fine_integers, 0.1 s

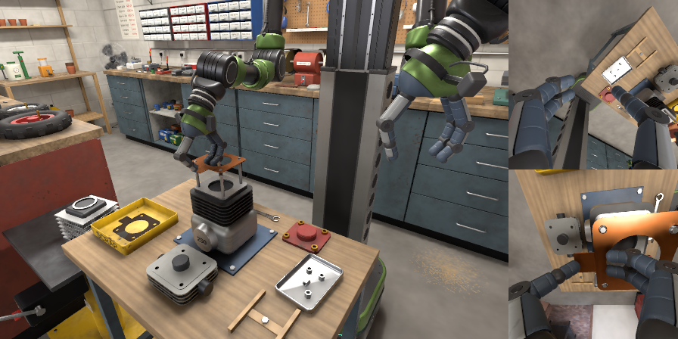R 602 -100 246, 6 1 -100, -100 -1 -6, 33, tips 0 -26 129, 12 25 130, -12 24 131. L 538 334 365, 0 0 -100, 59 -81 0, 54, tips 0 36 146, 12 -35 146, -12 -34 146. Base. Camera 1027 395 549, -70 -56 -44, -61 79 -4
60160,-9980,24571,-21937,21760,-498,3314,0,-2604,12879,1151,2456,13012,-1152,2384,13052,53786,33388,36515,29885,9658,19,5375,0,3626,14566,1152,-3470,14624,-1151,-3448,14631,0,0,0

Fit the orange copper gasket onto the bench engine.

60210,-9959,24287,-21950,21763,-485,1850,0,-1210,12124,1151,1416,12540,-1151,1271,12635,53786,33395,36518,29888,9658,41,5357,0,3571,14590,1152,-3501,14629,-1151,-3427,14634,11,-6,1
